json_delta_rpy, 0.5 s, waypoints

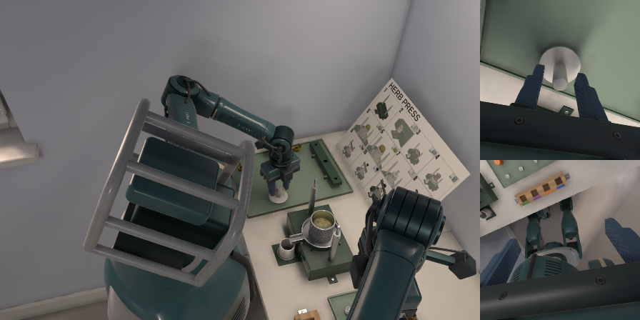R 327 -132 512, 0 0 -100, 0 -100 0, 110. L 283 477 52, 1 0 -100, 90 43 1, 40. Base. Camera 121 -436 1151, 3 69 -73, 100 -6 -1

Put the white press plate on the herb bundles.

{"left": {"position": {"x": 0.0, "y": 0.0, "z": 0.3}, "rotation": {"roll": 0.0, "pitch": -0.1, "yaw": 0.0}, "grip": 0.06}, "base": {"forward": -0.2, "left": 0.0, "turn_left": 0.0}}
